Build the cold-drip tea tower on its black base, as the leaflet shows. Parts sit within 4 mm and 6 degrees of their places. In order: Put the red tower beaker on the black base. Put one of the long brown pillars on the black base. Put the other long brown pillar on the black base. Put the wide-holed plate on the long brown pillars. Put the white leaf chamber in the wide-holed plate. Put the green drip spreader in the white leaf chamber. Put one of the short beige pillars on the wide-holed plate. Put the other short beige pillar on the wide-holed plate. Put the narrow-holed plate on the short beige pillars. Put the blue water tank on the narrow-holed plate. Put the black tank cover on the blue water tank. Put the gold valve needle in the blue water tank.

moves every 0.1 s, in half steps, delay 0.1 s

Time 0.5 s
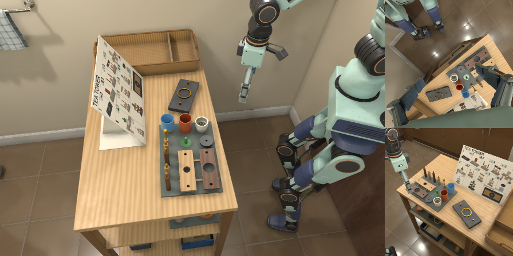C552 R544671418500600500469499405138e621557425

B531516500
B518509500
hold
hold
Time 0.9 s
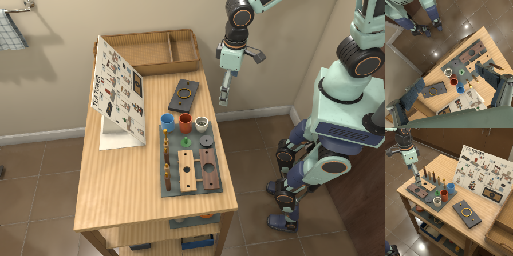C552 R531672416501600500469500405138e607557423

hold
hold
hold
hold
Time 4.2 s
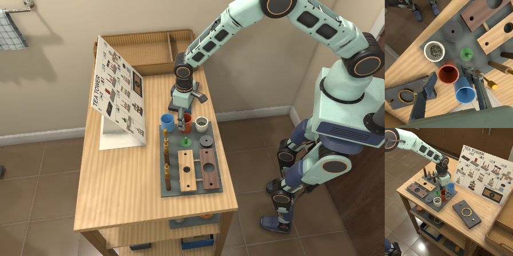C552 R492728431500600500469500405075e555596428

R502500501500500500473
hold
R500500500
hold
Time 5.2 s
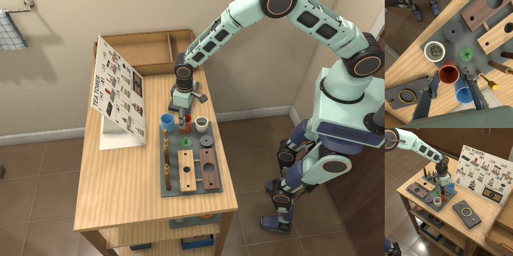C552 R493728431500600500469500405054e555596428

R499458538
R498456565
R498464586
R496474595
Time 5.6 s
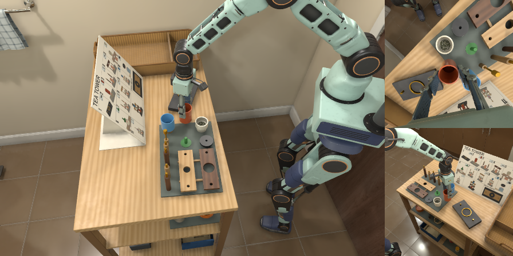C552 R492720441500600500469500405054e558592432

R496482601
R496484601
R496486601
R496490595
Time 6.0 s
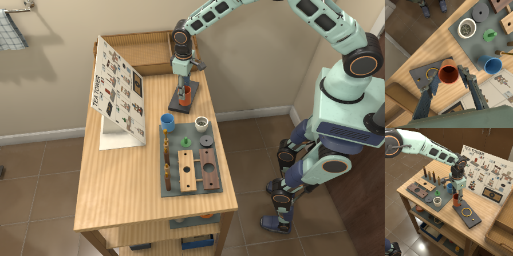C552 R491715462500600499469499405054e560593443

R497500584
R498512565
R499518538
R499520519
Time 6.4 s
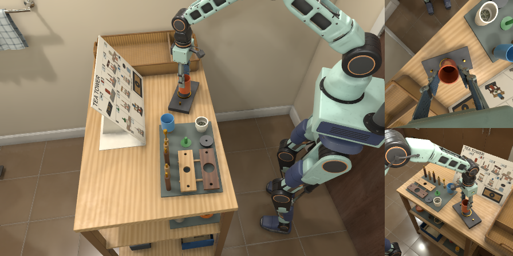C552 R491716479500600499469499405054e560597453

R498512507
hold
hold
hold
hold
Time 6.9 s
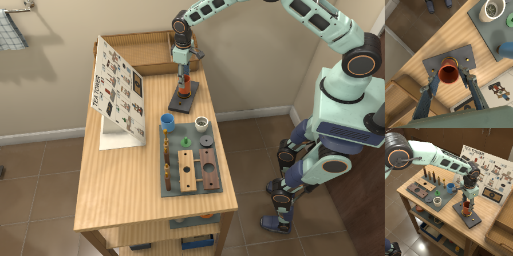C552 R491719480500600500469500405054e559599454

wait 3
R500502500
R499506498
R499510496
R497510497
R498510499
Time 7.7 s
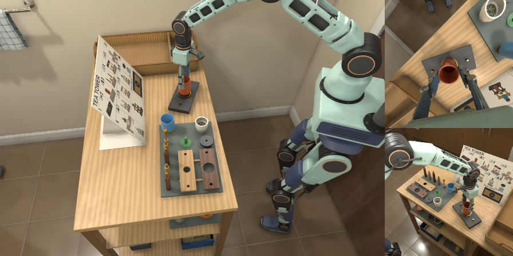C552 R491720480500600500469500405054e558600454

R498510501
R500508500
R500508500
R500508500
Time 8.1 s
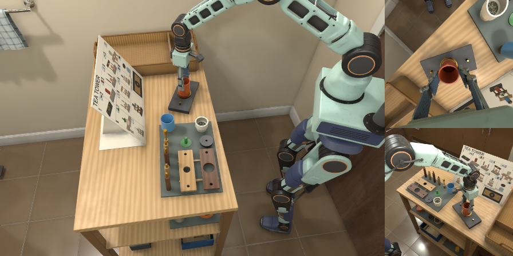C552 R490722480500600500469500405054e558601454

R500508500
R500506500
R500506500
R500504500
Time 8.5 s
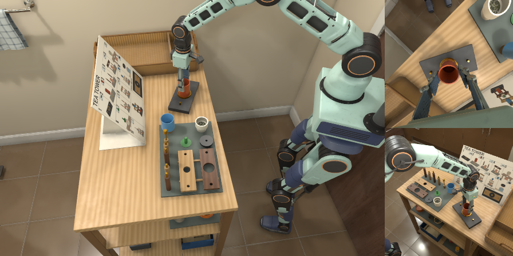C552 R490724480500600500469500405054e557602454

R500504500
R500506500
R500500500
hold
hold
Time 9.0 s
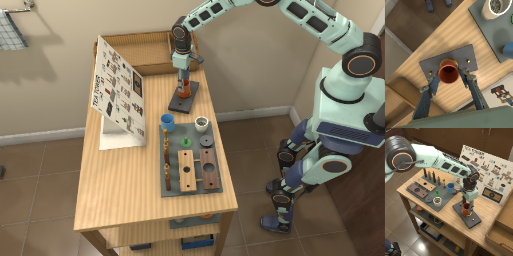C552 R490724480500600500469500405054e557603454

hold
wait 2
R500500500500500500513
hold
hold
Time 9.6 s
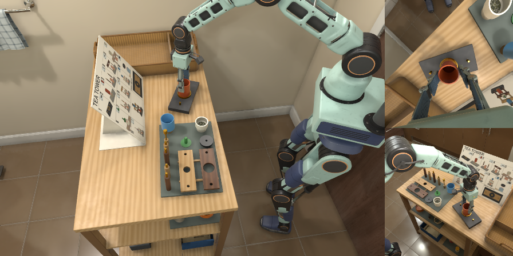C552 R490724480500600500469500405062e557603454

hold
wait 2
R502484499
R502464499
R500438494
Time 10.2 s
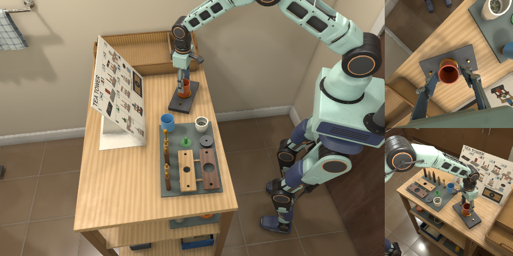C552 R490723480500600500469500405067e557602454

R502426485499502498500
R503434462499504498500
R506456436500504500470
R504478413500504500500
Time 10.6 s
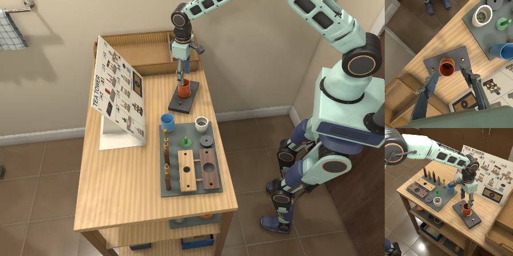C552 R491709476500600500467500406067e561593450

R502488399500504500500
R501492396499504498500
R497490397499506498500
R493492396500506500500
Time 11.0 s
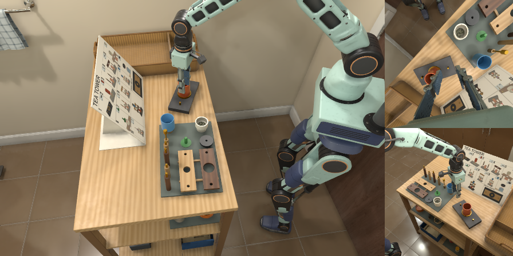C552 R491705455500600500464500407038e563587439

R488492395500506500500
R486490396
R483492399498506501500
R479492398498506501500
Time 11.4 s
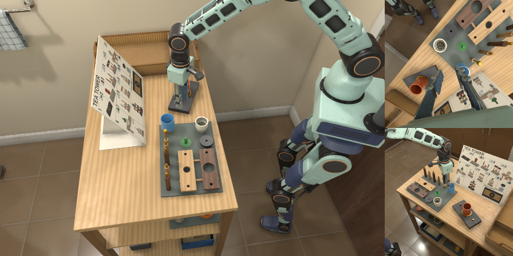C552 R489703432500600501460501408037e563585428

R476492397500506500500
R473490400500506500500
R471492400
R467492401498504501500
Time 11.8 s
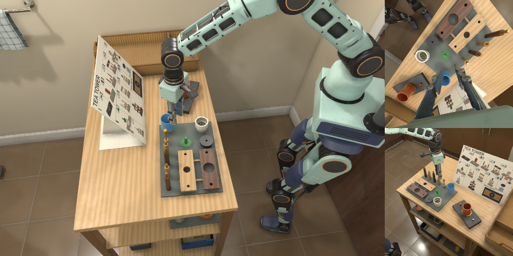C552 R484701410500600501456501410037e561589417

R464494406498504501500
R469506423498504501500
R475520443
R484526467500502500500
